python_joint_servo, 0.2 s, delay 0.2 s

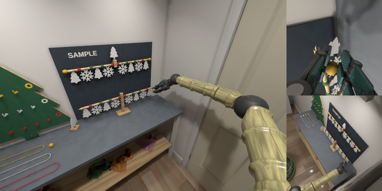R joints 95 40 81 66 -59 -42 -89, 1055 -224 170, 51 56 -65, -79 0 -61, 23. Torso joints 560. Base. Head -6 30. Camera 141 -10 653, 86 -9 -50, -10 -99 0
arm.servo_j([1.649, 0.699, 1.410, 1.157, -1.023, -0.725, -1.549])
arm.gripper.move(0.023)
torso.move(0.560)
base.move(0.000, 0.000, 0.000)
head.move(-0.104, 0.526)

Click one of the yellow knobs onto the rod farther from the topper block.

arm.servo_j([1.558, 0.606, 1.563, 0.869, -0.930, -0.847, -2.121])
arm.gripper.move(0.012)
head.move(-0.106, 0.526)
